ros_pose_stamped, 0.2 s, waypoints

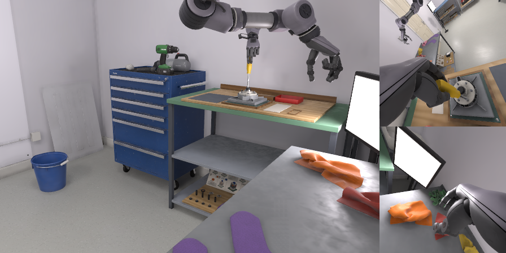R 380 -400 1120, 0 0 -100, 98 -18 0, 41, tips 15 19 124, 23 75 126, 5 75 125, -11 40 66, -27 38 59. L 436 461 1106, 5 -2 -100, 35 94 0, 20, tips 14 -28 124, 22 -64 125, 5 -62 125, -12 -43 56, -28 -40 50. Base. Camera -206 -1330 1243, 15 95 -29, 99 -15 1
right_pose: {position: {x: 0.3802, y: -0.4000, z: 1.1197}, orientation: {x: -0.767, y: -0.642, z: 0.001, w: 0.000}}
right_gripper: {position: 0.0414}
right_thumb: {thumb_x: 0.0149, thumb_y: 0.0185, thumb_z: 0.1245}
right_index: {index_x: 0.0230, index_y: 0.0749, index_z: 0.1257}
right_middle: {middle_x: 0.0050, middle_y: 0.0750, middle_z: 0.1254}
right_ring: {ring_x: -0.0113, ring_y: 0.0401, ring_z: 0.0660}
right_little: {little_x: -0.0270, little_y: 0.0375, little_z: 0.0594}
left_pose: {position: {x: 0.4364, y: 0.4606, z: 1.1064}, orientation: {x: 0.177, y: 0.984, z: -0.005, w: 0.025}}
left_gripper: {position: 0.0197}
left_thumb: {thumb_x: 0.0141, thumb_y: -0.0281, thumb_z: 0.1242}
left_index: {index_x: 0.0219, index_y: -0.0636, index_z: 0.1252}
left_middle: {middle_x: 0.0050, middle_y: -0.0621, middle_z: 0.1250}
left_ring: {ring_x: -0.0118, ring_y: -0.0428, ring_z: 0.0557}
left_little: {little_x: -0.0277, little_y: -0.0401, little_z: 0.0505}
base: {forward: 0.0000, left: 0.0000, turn_left: 0.000}

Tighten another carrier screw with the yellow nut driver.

right_pose: {position: {x: 0.3801, y: -0.4005, z: 1.1199}, orientation: {x: -0.767, y: -0.641, z: 0.001, w: 0.001}}
right_gripper: {position: 0.0417}
right_thumb: {thumb_x: 0.0145, thumb_y: 0.0184, thumb_z: 0.1248}
right_index: {index_x: 0.0233, index_y: 0.0751, index_z: 0.1257}
right_middle: {middle_x: 0.0050, middle_y: 0.0757, middle_z: 0.1254}
right_ring: {ring_x: -0.0114, ring_y: 0.0401, ring_z: 0.0661}
right_little: {little_x: -0.0273, little_y: 0.0374, little_z: 0.0591}
left_pose: {position: {x: 0.4364, y: 0.4606, z: 1.1084}, orientation: {x: -0.205, y: 0.978, z: 0.009, w: 0.024}}
left_gripper: {position: 0.0055}
left_thumb: {thumb_x: 0.0204, thumb_y: -0.0652, thumb_z: 0.1081}
left_index: {index_x: 0.0199, index_y: -0.0411, index_z: 0.1161}
left_middle: {middle_x: 0.0050, middle_y: -0.0481, middle_z: 0.1177}
left_ring: {ring_x: -0.0117, ring_y: -0.0428, ring_z: 0.0556}
left_little: {little_x: -0.0275, little_y: -0.0402, little_z: 0.0504}
